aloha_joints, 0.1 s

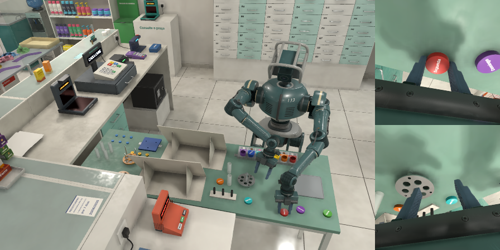R joints 104 4 -117 88 -96 70 -76, 508 4 75, 35 -13 -93, 31 95 -1, 64. L joints 87 9 -113 35 -81 66 -136, 670 173 15, 18 7 -98, -30 96 1, 42. Torso joints 424. Base. Camera 1735 194 1335, -71 -38 -60, -43 90 -6
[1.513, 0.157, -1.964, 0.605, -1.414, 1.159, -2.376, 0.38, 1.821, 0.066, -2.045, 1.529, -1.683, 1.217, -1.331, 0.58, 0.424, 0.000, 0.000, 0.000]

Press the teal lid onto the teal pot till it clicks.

[1.512, 0.157, -1.963, 0.604, -1.414, 1.159, -2.377, 0.27, 1.767, 0.074, -2.037, 1.335, -1.669, 1.156, -1.615, 0.58, 0.424, 0.000, 0.000, 0.000]
